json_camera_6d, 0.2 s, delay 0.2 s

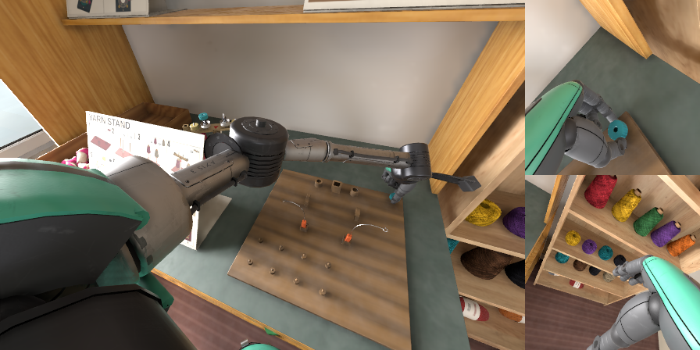R 487 77 -16, 5 73 68, 61 -57 56, 96, tips 15 -12 123, 21 106 124, 4 106 125, -13 107 122, -28 104 102. L 391 61 612, 5 73 68, -56 59 -59, 12, tips 15 -28 124, 15 -66 125, 6 -44 70, -10 -40 62, -21 -40 56. Base. Head 37 38. Camera 510, -6 -73 -68
{"right": {"position": [0.487, 0.077, -0.016], "rotation": [-0.794, -0.381, 0.474, 0.606, -0.565, 0.560], "gripper": 0.096, "thumb": [0.015, -0.012, 0.123], "index": [0.021, 0.106, 0.124], "middle": [0.004, 0.106, 0.125], "ring": [-0.013, 0.107, 0.122], "little": [-0.028, 0.104, 0.102]}, "left": {"position": [0.391, 0.061, 0.612], "rotation": [0.828, 0.349, -0.438, -0.558, 0.587, -0.587], "gripper": 0.012, "thumb": [0.015, -0.028, 0.124], "index": [0.015, -0.066, 0.125], "middle": [0.006, -0.044, 0.070], "ring": [-0.010, -0.040, 0.062], "little": [-0.021, -0.040, 0.056]}, "base": [0.000, 0.000, 0.000], "head": [0.653, 0.668]}

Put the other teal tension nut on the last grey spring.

{"right": {"position": [0.486, 0.077, -0.016], "rotation": [-0.794, -0.381, 0.475, 0.606, -0.565, 0.560], "gripper": 0.096, "thumb": [0.015, -0.012, 0.123], "index": [0.021, 0.106, 0.124], "middle": [0.004, 0.106, 0.125], "ring": [-0.013, 0.107, 0.122], "little": [-0.028, 0.104, 0.102]}, "left": {"position": [0.391, 0.056, 0.607], "rotation": [0.828, 0.349, -0.438, -0.558, 0.587, -0.587], "gripper": 0.000, "thumb": [0.016, -0.037, 0.121], "index": [0.016, -0.057, 0.123], "middle": [0.006, -0.044, 0.065], "ring": [-0.009, -0.041, 0.057], "little": [-0.021, -0.040, 0.053]}, "base": [0.000, 0.000, 0.000], "head": [0.653, 0.668]}
